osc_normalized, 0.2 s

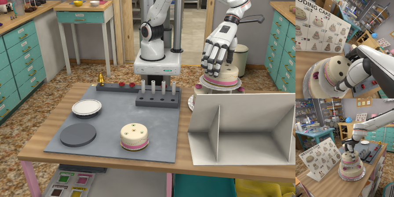R 603 368 196, 3 -2 -100, 84 -54 4, 115, tips 22 1 179, 29 138 179, 6 137 178, -17 133 173, -39 134 152. Base. Camera 1763 181 694, -86 -11 -50, -12 99 -2

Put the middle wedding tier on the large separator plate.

[-0.001, 0.002, -0.009, 0.000, 0.000, 0.000, -0.47, -0.003, -0.015, -0.001, -0.004, 0.014, -0.004, 0.000, 0.000, 0.000, 0.000, 0.000, 0.000, 0.000, 0.000, 0.000, 0.000, 0.000, 0.000]
